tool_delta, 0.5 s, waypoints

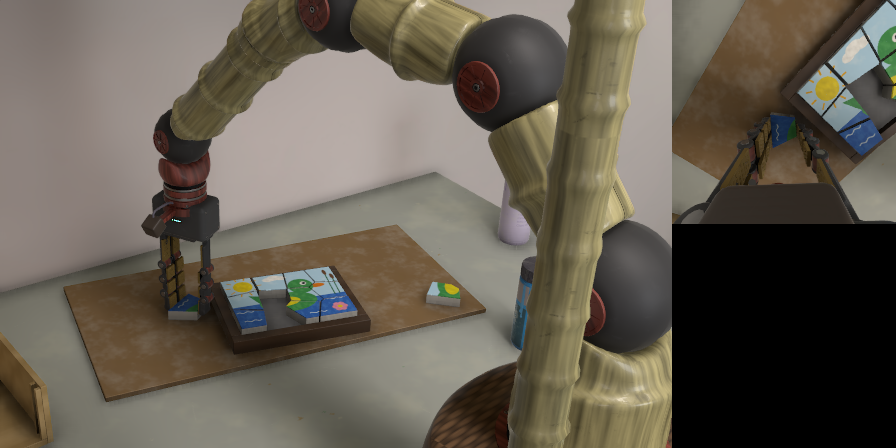R -202 810 1268, 0 100 1, 91 1 -42, 40. Camera 851, 2 47 88, 100 -4 0

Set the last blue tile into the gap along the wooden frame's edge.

R501504460500500493495
